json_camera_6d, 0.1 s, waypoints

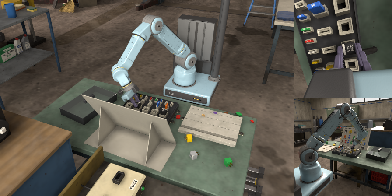R -50 22 1545, 50 82 27, -41 50 -76, 27. Base. Camera 941, -1 -83 -56
{"arm": {"position": [-0.050, 0.022, 1.545], "rotation": [0.759, -0.273, -0.591, -0.413, 0.500, -0.761], "gripper": 0.027}, "base": [0.000, 0.000, 0.000]}

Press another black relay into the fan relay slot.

{"arm": {"position": [-0.050, 0.025, 1.547], "rotation": [0.758, -0.270, -0.593, -0.406, 0.518, -0.753], "gripper": 0.000}, "base": [0.000, 0.000, 0.000]}
